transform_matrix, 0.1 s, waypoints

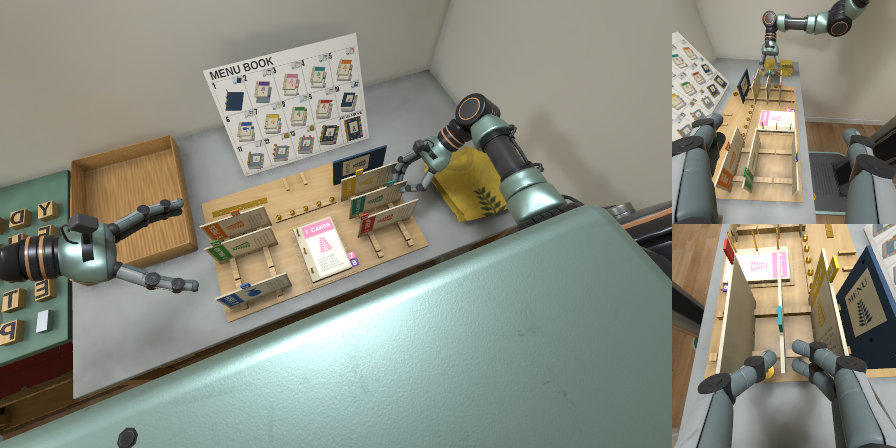R 462 -352 109, 1 60 -80, 100 -1 0, 16, tips 0 -17 145, 12 17 147, -12 16 146. L 381 144 317, 0 -87 -50, -100 0 0, 126, tips 0 75 145, 12 -74 147, -12 -74 147. Base. Camera 111 -24 777, 41 -16 -90, -37 -93 0
right matrix: 0.010 1.000 0.005 0.462 0.799 -0.011 0.602 -0.352 0.602 -0.002 -0.799 0.109; gripper: 0.016; thumb: 0.000 -0.017 0.145; index: 0.012 0.017 0.147; middle: -0.012 0.016 0.146
left matrix: -0.001 -1.000 0.000 0.381 -0.499 0.001 -0.867 0.144 0.867 -0.001 -0.499 0.317; gripper: 0.126; thumb: 0.000 0.075 0.145; index: 0.012 -0.074 0.147; middle: -0.012 -0.074 0.147
base: 0.000 0.000 0.000

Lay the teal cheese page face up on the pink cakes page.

right matrix: 0.010 1.000 0.005 0.462 0.799 -0.011 0.602 -0.352 0.602 -0.002 -0.799 0.110; gripper: 0.010; thumb: 0.000 -0.013 0.145; index: 0.012 0.011 0.146; middle: -0.012 0.012 0.146
left matrix: -0.001 -1.000 0.000 0.381 -0.501 0.000 -0.865 0.144 0.865 -0.001 -0.501 0.317
